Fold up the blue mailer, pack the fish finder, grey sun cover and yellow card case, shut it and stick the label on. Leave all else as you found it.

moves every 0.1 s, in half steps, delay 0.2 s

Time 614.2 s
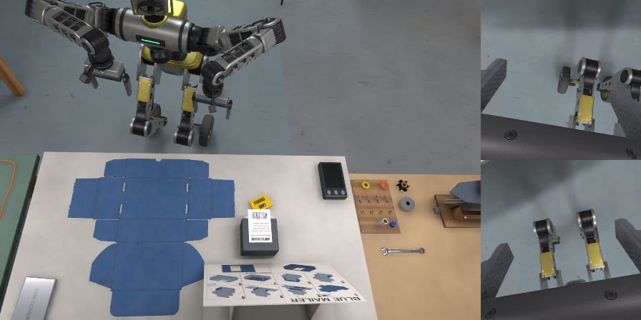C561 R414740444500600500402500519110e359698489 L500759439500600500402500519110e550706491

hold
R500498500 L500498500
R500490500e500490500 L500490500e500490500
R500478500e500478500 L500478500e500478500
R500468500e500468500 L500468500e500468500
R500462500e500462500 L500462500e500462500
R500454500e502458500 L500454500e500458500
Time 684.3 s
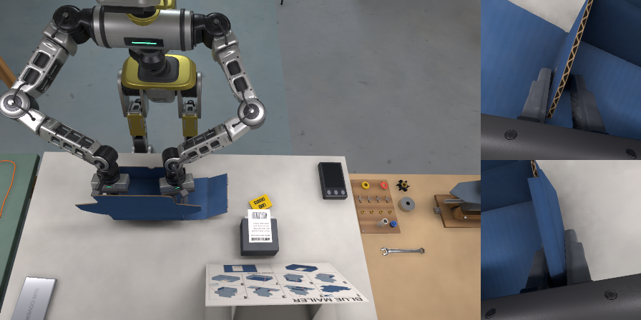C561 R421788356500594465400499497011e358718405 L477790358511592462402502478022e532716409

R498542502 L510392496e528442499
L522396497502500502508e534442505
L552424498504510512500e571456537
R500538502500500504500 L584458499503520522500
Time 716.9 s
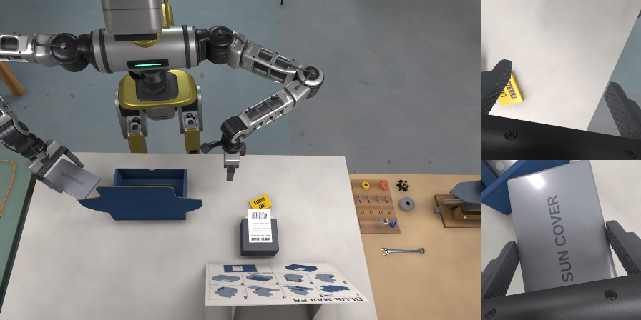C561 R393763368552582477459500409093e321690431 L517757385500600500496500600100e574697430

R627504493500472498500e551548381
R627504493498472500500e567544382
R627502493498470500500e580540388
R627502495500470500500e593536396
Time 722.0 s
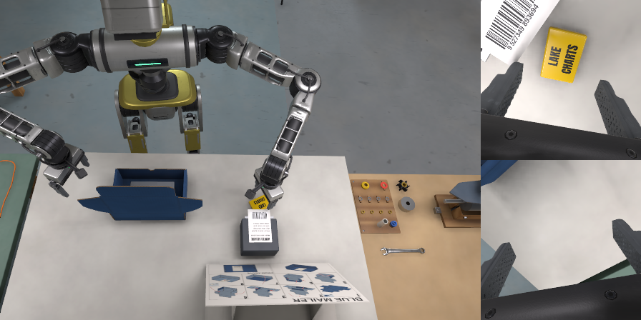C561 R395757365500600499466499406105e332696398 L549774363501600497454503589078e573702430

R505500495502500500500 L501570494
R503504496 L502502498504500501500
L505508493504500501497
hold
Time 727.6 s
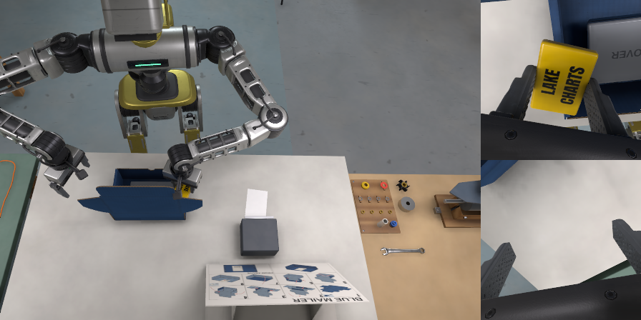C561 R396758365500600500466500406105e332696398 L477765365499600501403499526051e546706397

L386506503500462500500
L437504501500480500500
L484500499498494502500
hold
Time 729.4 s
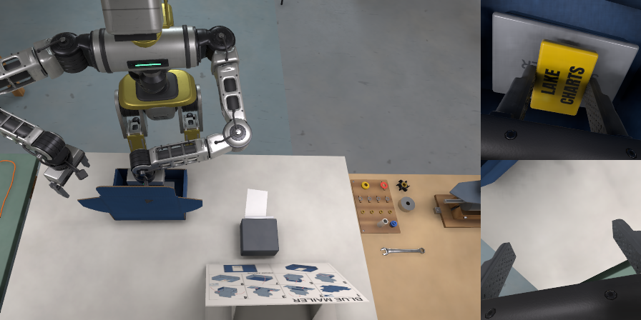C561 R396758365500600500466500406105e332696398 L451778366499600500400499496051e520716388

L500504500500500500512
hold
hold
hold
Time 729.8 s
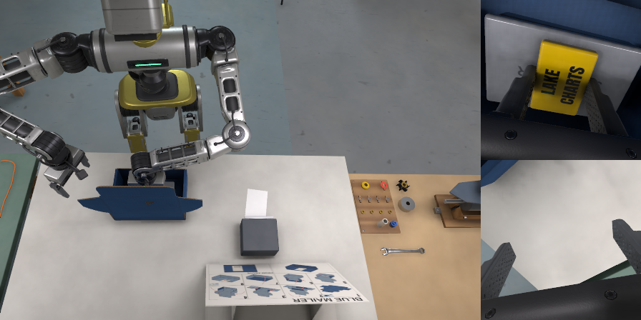C561 R396758365500600500466500406105e332696398 L451781366498600500400498496055e520717389

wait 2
L500472500
L500442500e506468491
L500432500e506460489
L500434500
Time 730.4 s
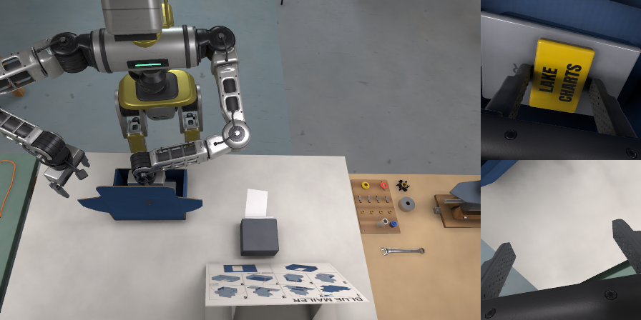C561 R396758365500600500466500406105e332696398 L451778366499600500400499496063e520716388

L500440498
L500450500
L500470500
L500490500
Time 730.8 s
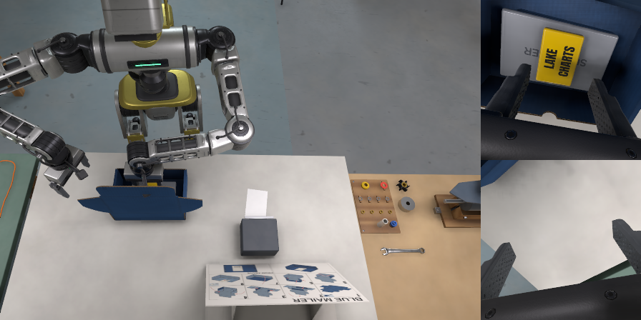C561 R396758365500600500466500406105e332696398 L451764366498600500400498496063e521709386

hold
hold
L498500500 B495500497
B483500488
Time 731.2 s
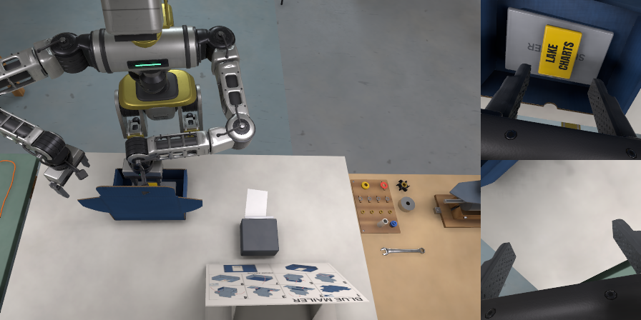C561 R396758365500600500466500406105e332696398 L451760366498600500400498496063e521707386

B468501475
R497498506498500500500 L497498506 B457501466
B454501463
B459501467
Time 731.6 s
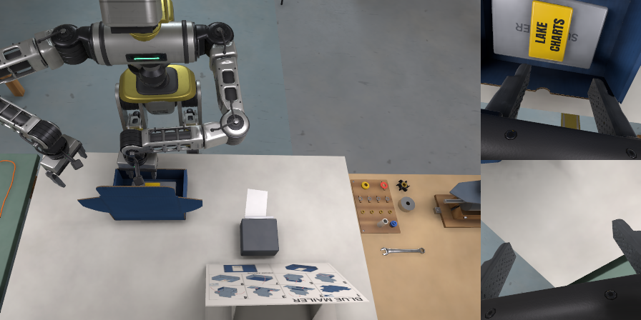C561 R389758377500600500461500408105e329696410 L445760375498600500400498502063e517707390

R500500498 B471501477
hold
hold
R502502494
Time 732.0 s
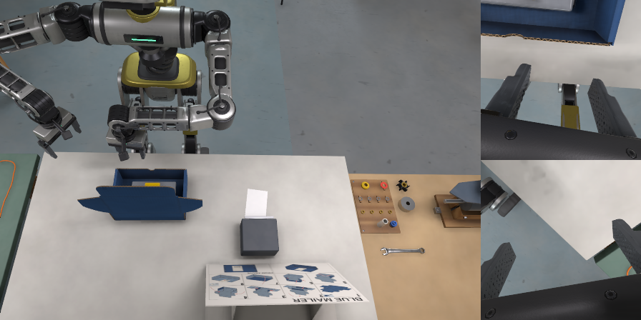C561 R380757399500600499453499412105e322696440 L435760392499600500401499510063e507707401

hold
hold
R500500500
hold
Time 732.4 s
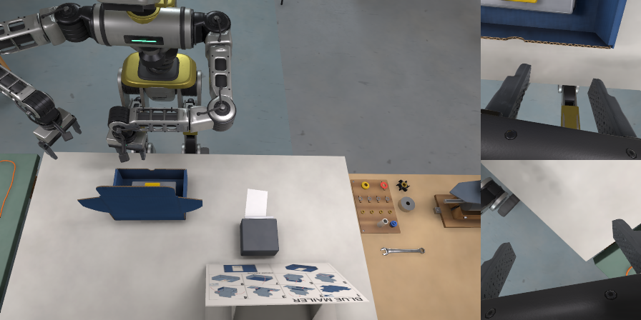C561 R380757397500600499453499412105e322696439 L435760391498600500401498510063e508707401

hold
hold
R515472484500490500460 L548480494500516500477
R527444467500482500460 L596460489500532500500
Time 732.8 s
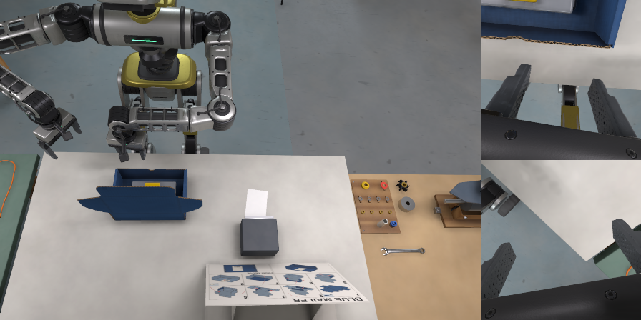C561 R380757397500600499453499412105e322696439 L435760391498600500401498510063e508707401

R535434461502480500460 L617454486500536500500
R533438461502478500475 L614456488500538498500
R533444457500478500500 L612454488500538498500
R536450451500478500500 L614454488500538498500
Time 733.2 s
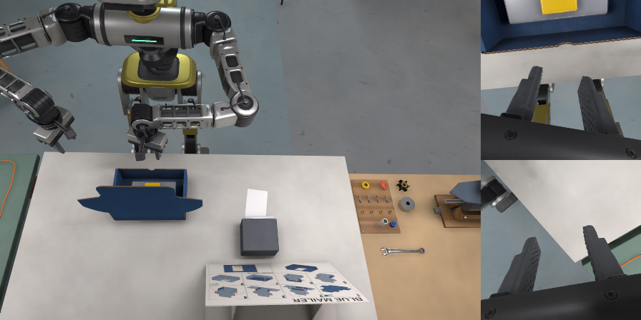C561 R386746390500600500465500406040e325694432 L455752388498600500405499532040e523703404

R536460441500480500500 L614454488500538498500e588468551
R536472435500484498500 L613456486500538498500
R534484431500486498500 L605460473500540500500
R534492427500486498500e549490456 L596468455498544506500
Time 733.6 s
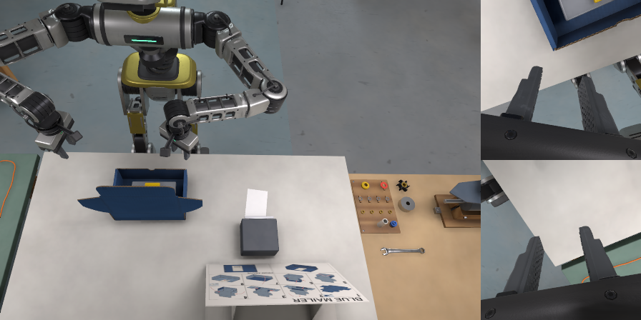C561 R394736379501600501481501402040e334691421 L480742386499600500419499558040e544697414

R534498425500486498500 L566484434489550524500
R534498427498486496500 L537498417483554541500
R534500427498486496500 L519508403480556547500
R532500427500488498500 L511512396480556547500
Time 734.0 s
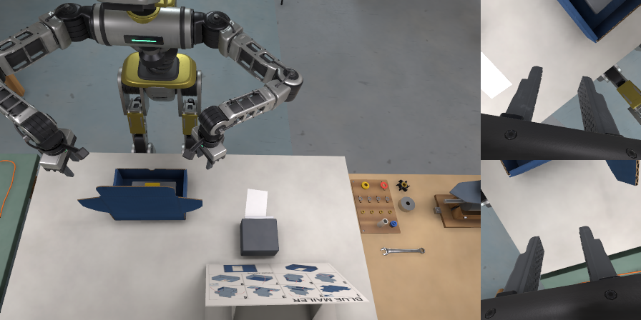C561 R402734363502600502491502400040e345689410 L498736374485599496444495583040e556696424

R528500435500490498500 L507512406481550543500
R526498443498490498500 L507510418483544537500
R522498453498492498500 L504506434487536532500
R511500474 L499504464491520518500
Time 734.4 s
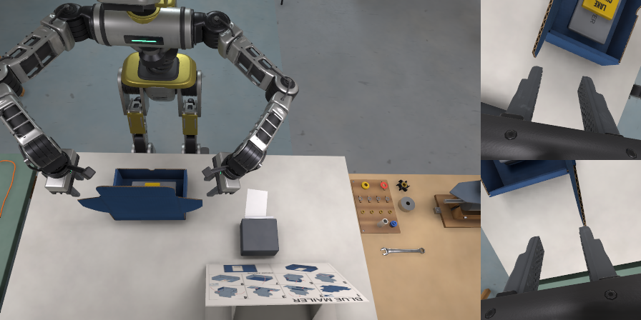C561 R409734348504600503501503400040e359689402 L501738353451587497483494598040e554702423

R502500492
hold
hold
hold
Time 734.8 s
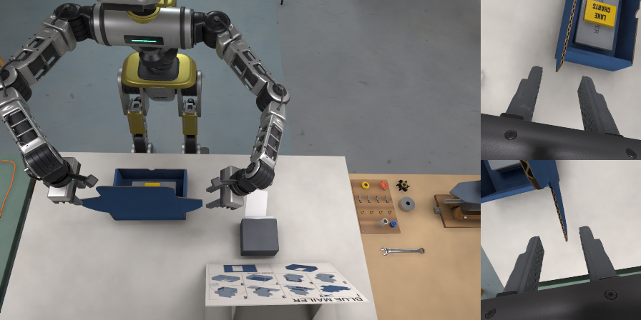C561 R411733343505600502503502400040e366688399 L501739346441581499496498600040e547705417

R500524502500498500500 L486522502e500504500
R502548502 L472540503
R502558502500498500500e494524502 L466546501500498500500
R504554502498498500480e494518502 L468542501500498500480
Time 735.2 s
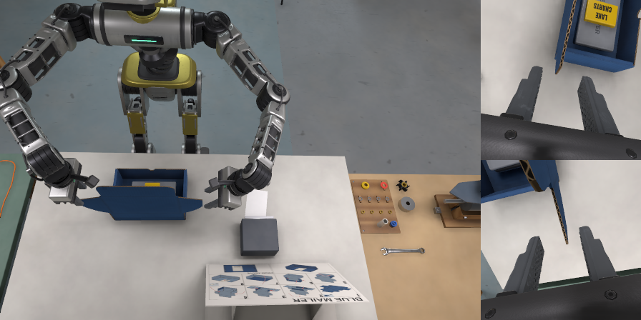C561 R411737343505600502504502400040e366689400 L499742347441581499496498600040e547705417

R502532502 L482524501
L494508502
R500500500
R500500500500500500480 L502500500498500500480
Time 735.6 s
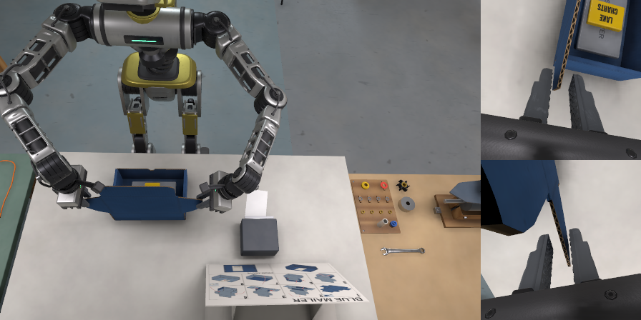C561 R411746343505600501505501400020e365694400 L494749347441581499495498600020e546709417

hold
R500500502500504500500 L500500502500496500500
R502500514498526500500 L498500514500474500500
R503500526498550500500 L495502528498450500500
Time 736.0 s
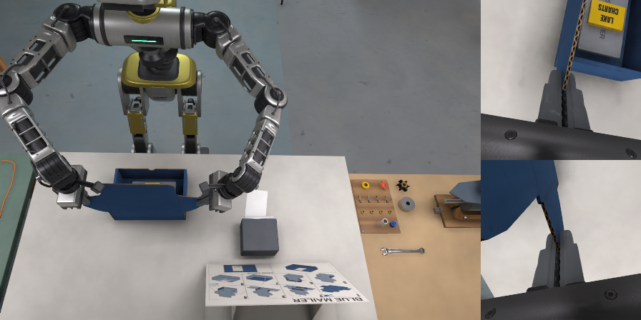C561 R411746343505600501505501400002e365694400 L494749347441581498495499600002e546709417

R507500532496560500500 L491502534496440500500
R511500532496562498500 L489502534496438500500
R513502530498564498500 L483502531498438502500
R515502529498564498500e488494506 L481504529498440502500
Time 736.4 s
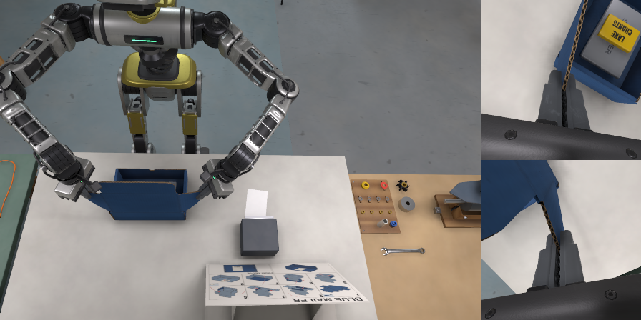C561 R412746349505600496468498405002e360694402 L493749353447581474458502591002e557710428

R517502527498562496500 L477504527498440502500
R521502523498562496500 L473504525498440502500
R523502521498564496500 L471504521498440504500
R525502519498562496500 L471504517498440504500e469520465
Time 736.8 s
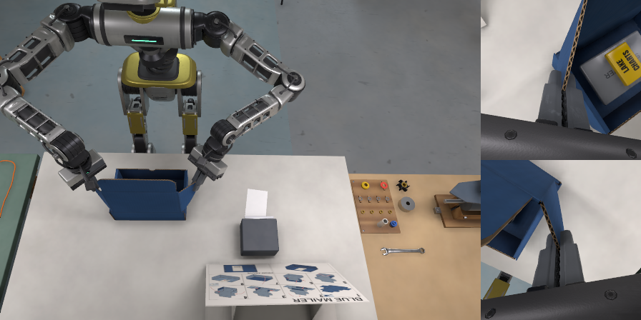C561 R415747355504600491428496431002e356694404 L488750359464578449421504561002e562709435

R526502515498562496500 L470504513498440504500
R528502513496562494500 L468504509498440506500
R528502511496562494500 L468504505496440506500
R526504509494558494500e516496493 L470506505494444506500
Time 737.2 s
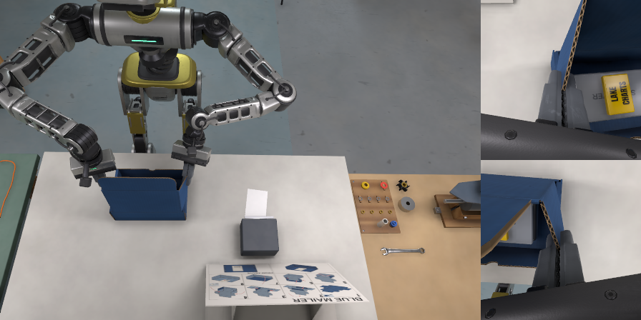C561 R421747359502599487404498473002e358695403 L482750363489576436402502519002e556714428

R515512517480536493500 L482516511480466503500
R503522526466512497500 L493526522466488501500
R499528532460500499500 L499530526462498499500e507532526
R497530530460500499500 L499532524462500497500e503530524
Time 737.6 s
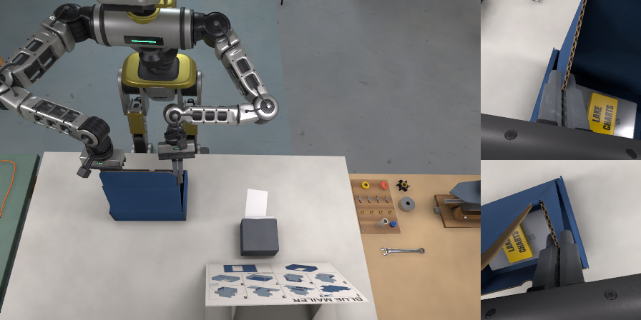C561 R425749362500597474400502506002e359695402 L477753365509567426401498486002e542722419

R499534526460500499500 L499534520462500497500e499534524
R499536524460500499500 L499536518460500497500e493540524
R499536522460500497500 L499536516462500497500e489540524
R499534520464500497500 L500532514464498499500e485534520
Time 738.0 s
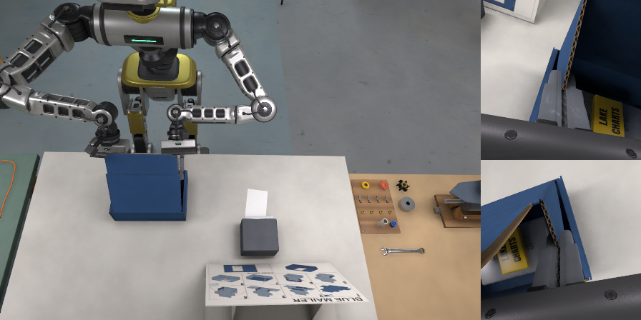C561 R425756368501583445400505505002e353699405 L477760370509540409401494487002e543730425

R500520512480500497500 L500520510478498499500
hold
hold
R498500500504496502520
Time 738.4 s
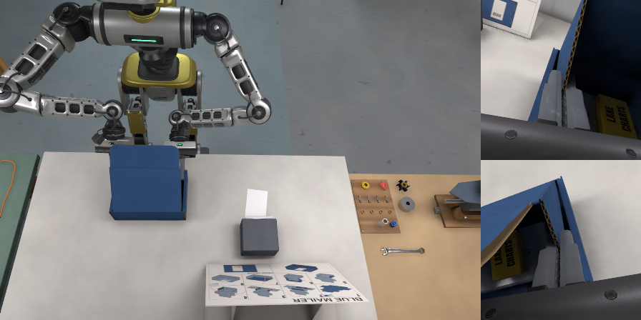C561 R425762371502569428400507504002e353707407 L477765373510519402401492488002e541737430

R496494504504494504538
R493470522504494504500
R487446538504492504500
R469444523514468514500
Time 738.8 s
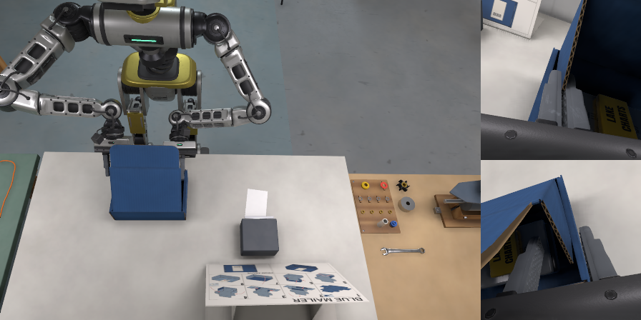C561 R424760372503570429400505501040e352706407 L477765373510519402401492488002e541737430

R452448498523444527540
R452450486525434529540
R466450485525432529535
R486448486525430529500
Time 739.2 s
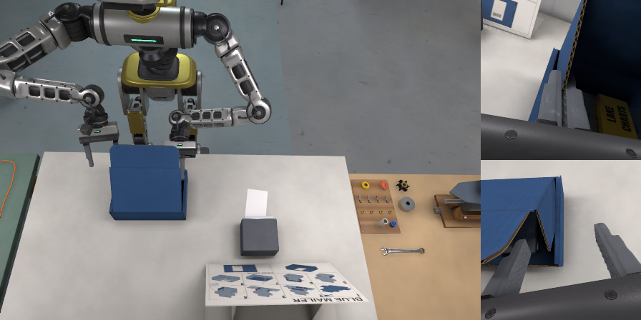C561 R416748376512579440404493471081e341695414 L477765373510519402401493488002e541737430

R502448488527430529500
R510448488527430531500
R514448490527430531500
R530454487525434527500
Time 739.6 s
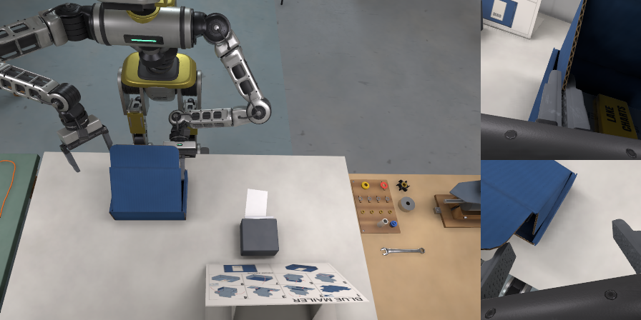C561 R414737373518592466435485426105e336684419 L477765373510519402401493488002e541737430

R551466484521442525500e586464447
R573482478515454521500 L500502498500500500500
R589494475513464516500
R597500475512468514500
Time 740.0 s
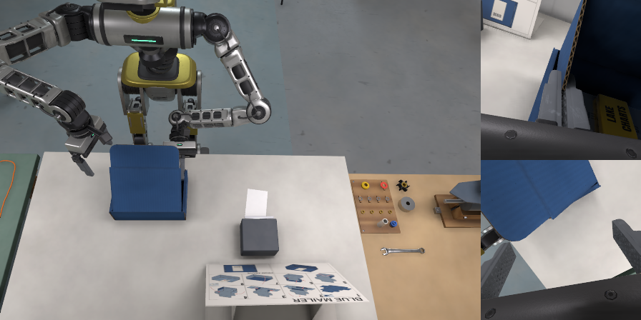C561 R423727369509599490479492403105e350676409 L477765373510519402401493488002e541737430

R593500475510470512500
R561500484506482508500
hold
hold
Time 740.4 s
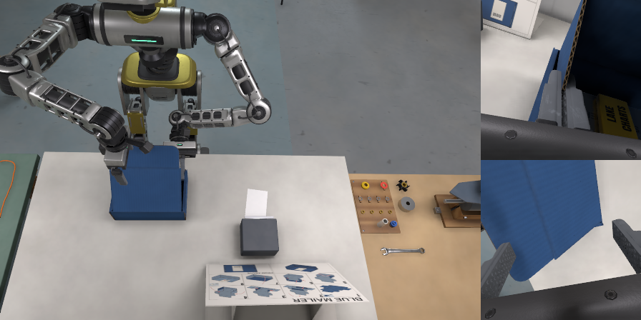C561 R443727364500600500503500400105e377675399 L477765373510519402401493489002e541737430

R498500498498500498500
hold
R500504500
R498530504
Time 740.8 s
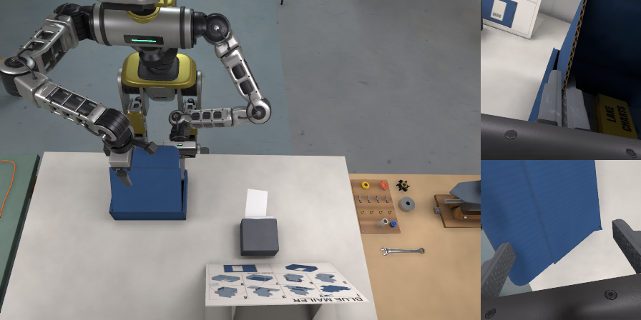C561 R444727364500600500504500400105e380675398 L477765373510519402401493489002e541737430

R496558510500502500500e488518498
R495560516
R497548520
R497548520 L500500498
